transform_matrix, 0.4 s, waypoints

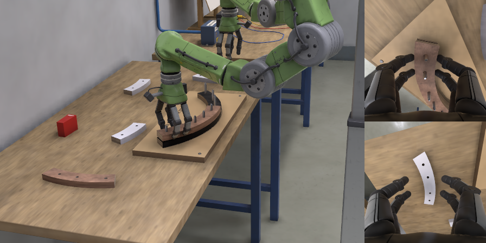R 463 -544 116, 0 0 -100, 13 99 0, 66, tips 18 -41 147, 18 41 146, -18 41 146, -18 -41 147. L 437 94 57, 0 0 -100, 82 -57 1, 43, tips 19 29 146, 18 -30 146, -18 -30 146, -18 29 146. Base. Camera -196 1526 710, 36 -85 -37, -93 -37 -5
right matrix: -0.992 0.126 0.001 0.463 0.126 0.992 0.002 -0.544 0.000 0.003 -1.000 0.116; gripper: 0.066; thumb: 0.018 -0.041 0.147; index: 0.018 0.041 0.146; middle: -0.018 0.041 0.146; ring: -0.018 -0.041 0.147
left matrix: 0.571 0.821 0.004 0.437 0.821 -0.571 -0.004 0.094 -0.001 0.005 -1.000 0.057; gripper: 0.043; thumb: 0.019 0.029 0.146; index: 0.018 -0.030 0.146; middle: -0.018 -0.030 0.146; ring: -0.018 0.029 0.146
base: 0.000 0.000 0.000

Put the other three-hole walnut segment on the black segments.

right matrix: -0.992 0.126 0.001 0.462 0.126 0.992 0.002 -0.544 -0.001 0.002 -1.000 0.116; gripper: 0.067; index: 0.018 0.042 0.146
left matrix: 0.659 0.752 0.002 0.457 0.752 -0.659 -0.002 0.132 0.000 0.003 -1.000 0.108; gripper: 0.066; thumb: 0.019 0.041 0.146; index: 0.018 -0.041 0.146; middle: -0.018 -0.041 0.146; ring: -0.018 0.041 0.146
